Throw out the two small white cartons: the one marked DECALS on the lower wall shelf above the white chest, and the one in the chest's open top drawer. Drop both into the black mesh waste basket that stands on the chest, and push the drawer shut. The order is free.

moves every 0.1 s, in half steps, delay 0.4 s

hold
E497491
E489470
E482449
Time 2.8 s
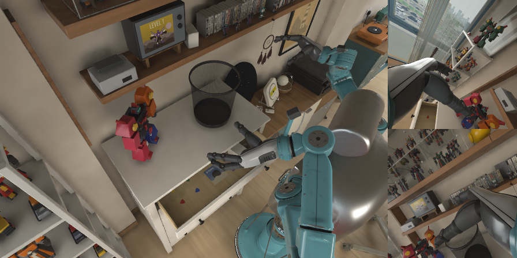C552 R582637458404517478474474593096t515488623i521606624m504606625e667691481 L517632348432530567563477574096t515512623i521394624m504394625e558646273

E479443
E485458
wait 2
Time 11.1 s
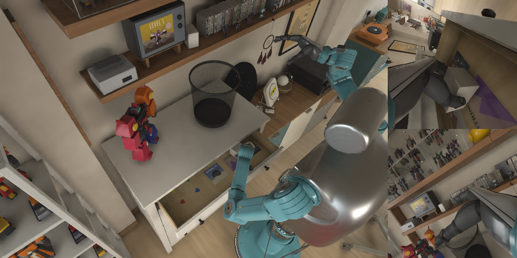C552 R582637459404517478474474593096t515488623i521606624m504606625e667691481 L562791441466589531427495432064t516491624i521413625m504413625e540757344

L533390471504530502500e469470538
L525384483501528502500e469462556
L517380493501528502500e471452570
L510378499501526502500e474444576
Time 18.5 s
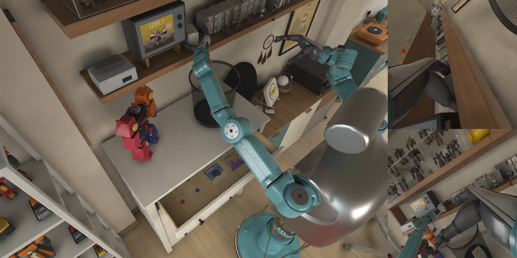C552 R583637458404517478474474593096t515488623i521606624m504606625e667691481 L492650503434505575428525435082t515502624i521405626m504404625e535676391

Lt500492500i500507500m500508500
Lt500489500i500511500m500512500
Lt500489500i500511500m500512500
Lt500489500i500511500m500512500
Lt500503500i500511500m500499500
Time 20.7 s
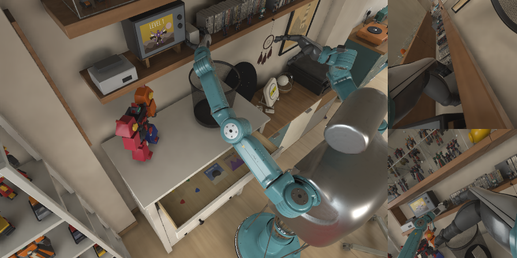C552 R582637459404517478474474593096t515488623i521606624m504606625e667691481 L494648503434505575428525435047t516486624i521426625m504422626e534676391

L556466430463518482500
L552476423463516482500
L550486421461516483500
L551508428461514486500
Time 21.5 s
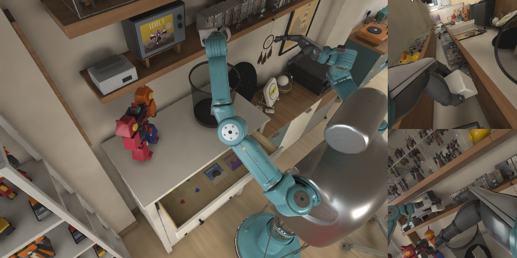C552 R582637458404517478474474593096t515488623i521606624m504606625e667691481 L515637480454549574420514441047t516486624i521426625m504422626e529662381

L522612528462498499500
L512620535463494500500
L506620534469490501500
L496620532477488501500
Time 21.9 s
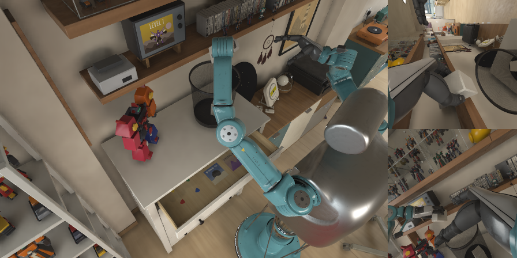C552 R582637458404517478474474593096t515488623i521606624m504606625e667691481 L524651473460569560418503443047t516486624i521426625m504422626e527663380

L491620532484490503500
L487620530
L487616527
L484604524
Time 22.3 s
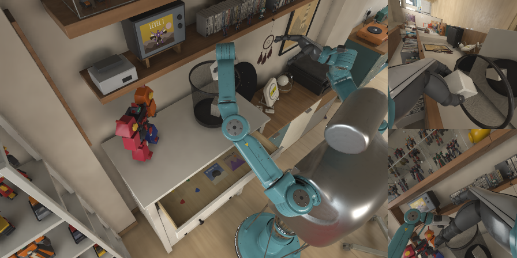C552 R583637459404517478474474593096t515488623i521606624m504606625e667691481 L526677479457582539422488439047t515486624i521426625m504422626e533668387

L486586520
L491562514
L494540508
L495518504
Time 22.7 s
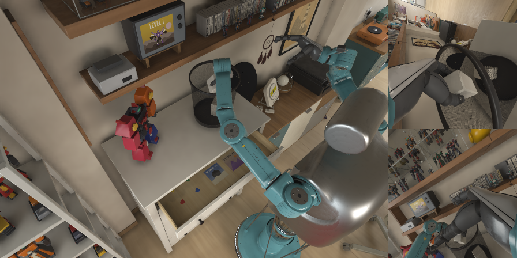C552 R582637459404517478474474593096t515488623i521606624m504606625e667691481 L523703485455583533424483437047t515486624i521426625m504422626e533680391

L498506501
hold
hold
L500498500t499486498i500508498m500507498
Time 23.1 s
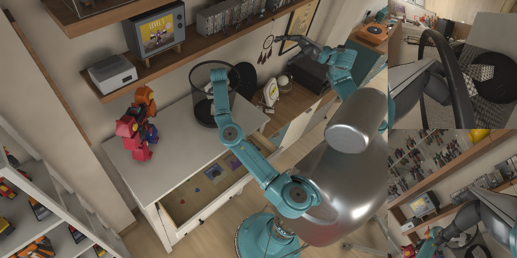C552 R582637459404517478474474593096t515488623i521606624m504606625e667691481 L521715488455583533424484437047t515486624i521426625m504422626e532688392

L500496500t500495500i500503500m500502500
Lt500501500i500499500m500499500
L503494500t500501500i500499500m500499500
L505480496t500501500i500498500m500498500
L508462491t500502500i500498500m500498500
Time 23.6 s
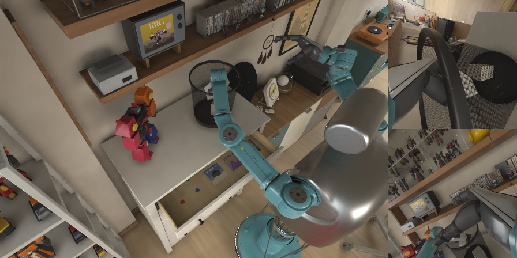C552 R582637459404517478474474593096t515488623i521606624m504606625e667691481 L521715488455583533424484437047t515486624i521426625m504422626e532688392

L513432478t500505500i500493500m500495500
L519408467t500509500i500487500m500491500
L523396456502502496500t500506500
L523398445504506489500
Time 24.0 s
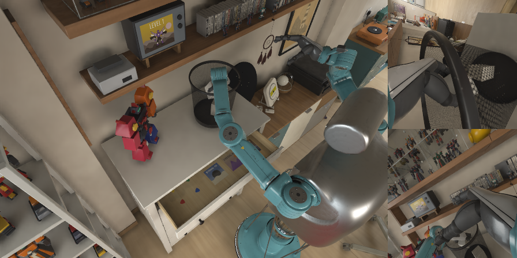C552 R582637459404517478474474593096t515488623i521606624m504606625e667691481 L522712488455583533424484437052t516489624i521424626m504419626e533687392

L519414430508514479500
L517436416513520470500m500500499e440522446
L512468404515522463500e431558433
L508500397517522461500
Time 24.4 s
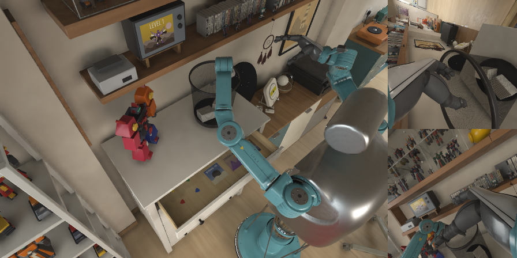C552 R583637459404517478474474593096t515488623i521606624m504606625e667691481 L526693480457583535423486438070t516496625i521411626m504411626e529679388

L504534393518522460500
L500558394518524460500
L498576398517522461500
L499586405515520463500
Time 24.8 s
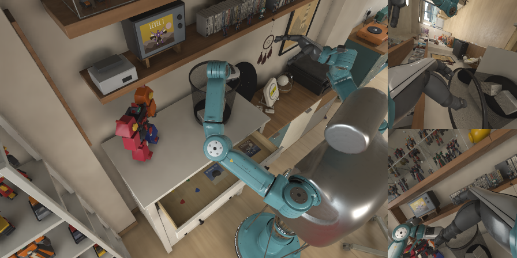C552 R583637459404517478474474593096t515488623i521606624m504606625e668691481 L530681462481586548414510449071t515496624i521410626m504411625e517683377

L500590409513518467500
L502590411515514471500e519600398
L502590411513510475500e531590396
L504592411510508481500
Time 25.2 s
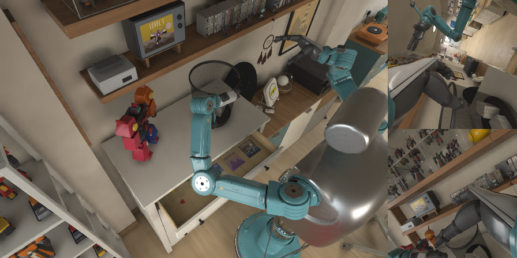C552 R582637458404517478474474593096t515488623i521606624m504606625e668691481 L532694440512579560414539466071t515496625i521410626m504411625e507707356

L509592413508506488500
L510590414508502493500
L512588417504498499500e554532394
L515588420503494503500e559524400
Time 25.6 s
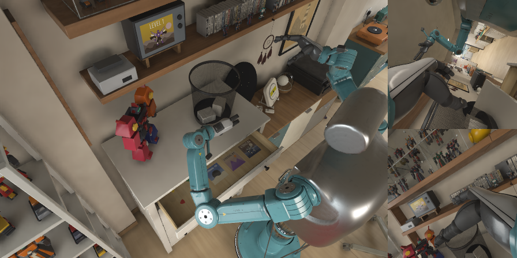C552 R582637458404517478474474593096t515488623i521606624m504606625e668691481 L533712421533568566421558479071t515496624i521410626m504411625e510728333

L516586422501492507500e563514402
L518584423499490511500e567508407
L521586423497488518500e578504410
L525588422496484522500e592502414
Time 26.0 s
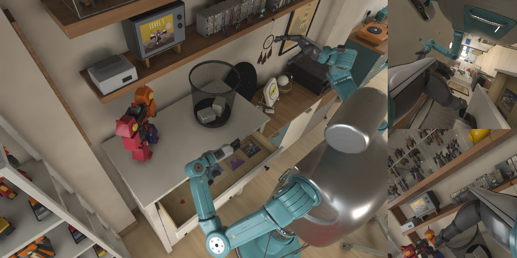C552 R582637458404517478474474593096t515488623i521606624m504606625e668691481 L535730403535563569423562482071t515496625i521410626m504411625e520737310

L526592424495482528500e604498419
L526596427494480532500e612494428
L524598434491480535500e616490441
L519602440489478536500
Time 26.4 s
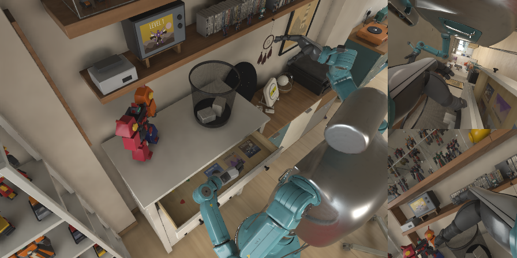C552 R582637459404517478474474593096t515488623i521606624m504606625e668691481 L539748387522566572419554475071t515496625i521410626m504411625e535740290

L513600454491480535500
L508596469491482532500
L501582489493484528500
L494564502493488522500
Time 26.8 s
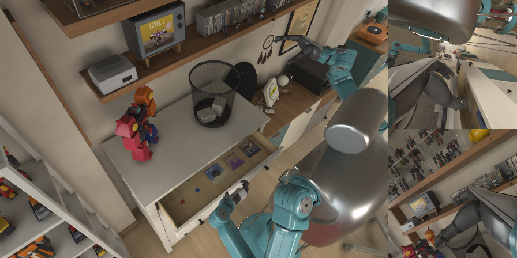C552 R582637458404517478474474593096t515488623i521606624m504606625e668691481 L543769372494571570414532460071t515496625i521410626m504411625e559739274

L492542509495492515500
L488526513498494510500
L483512520
L478504527
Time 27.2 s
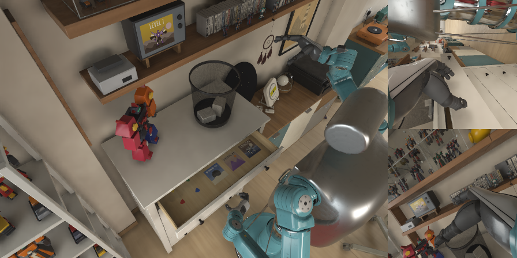C552 R583637458404517478474474593096t515488623i521606624m504606625e668691481 L543788367469571564415510448071t516496625i521410626m504411625e577739271

L478500530
L477498528
L475498530
L469500538t498499500
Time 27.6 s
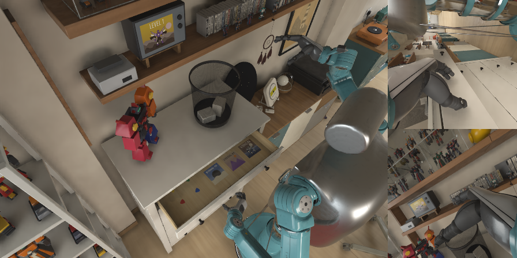C552 R583637458404517478474474593096t515488623i521606624m504606625e668691481 L540793370463569562417504445071t516496625i521410626m504411625e579743274

L463500549
L458500555m499499501
L455498558t497499500
L454498559
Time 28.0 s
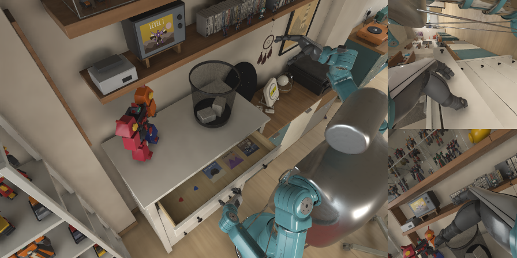C552 R583637458404517478474474593096t515488623i521606624m504606625e668691481 L535793376463570562416504445071t517496625i521410626m505411625e572747278

L454498559
L454498559e458524558
L455500558e462520560
L458500555
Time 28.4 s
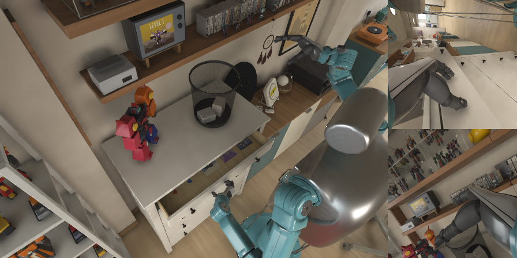C552 R583637458404517478474474593096t515488623i521606624m504606625e668691481 L527793387463570562416504445070t516496625i521410626m504411625e563752287

L464498547
L471498539t497499499
L478500530m500499500
L485500519
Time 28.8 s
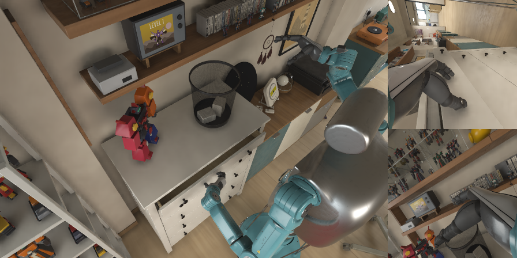C552 R583637458404517478474474593096t515488623i521606624m504606625e667691481 L517793399463570562417504445070t515496625i521410626m504411626e553757299

L494500508t498500500
hold
hold
L498500504
